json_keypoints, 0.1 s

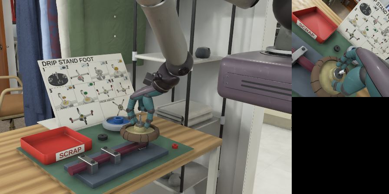R 472 60 121, 4 0 -100, 99 15 4, 35, tips 15 21 124, 24 71 125, 6 72 125, -10 40 66, -21 40 59. Camera -183 664 447, 70 -66 -26, -68 -73 3
{"arm": {"points": [467.8, 59.9, 240.6, 445.1, 56.3, 119.6, 499.8, 64.6, 121.8], "thumb": [15.1, 21.4, 124.3], "index": [23.9, 71.4, 125.1], "middle": [6.0, 72.1, 125.3], "ring": [-10.2, 40.1, 66.2], "little": [-21.3, 39.5, 59.4]}}

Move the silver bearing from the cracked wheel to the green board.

{"arm": {"points": [468.9, 59.8, 240.0, 450.5, 56.8, 119.2, 496.6, 63.8, 121.0], "thumb": [15.1, 26.4, 124.3], "index": [23.9, 67.4, 125.1], "middle": [6.0, 67.1, 125.3], "ring": [-10.2, 40.0, 66.1], "little": [-20.9, 39.6, 59.4]}}
